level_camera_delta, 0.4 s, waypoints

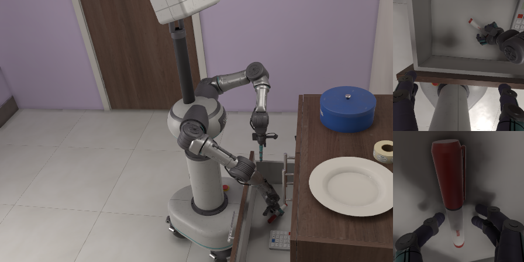R 179 1472 1383, 22 95 24, -74 0 67, 30, tips 0 -21 96, 8 23 96, -8 19 97. L 135 1195 1485, 0 100 0, -22 0 -98, 83, tips 0 50 96, 8 -49 97, -8 -49 97. Camera 1485, -7 57 82, 99 13 0

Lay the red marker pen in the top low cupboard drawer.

R499470500500500500496t500502500i500496500m500498500 L500500500
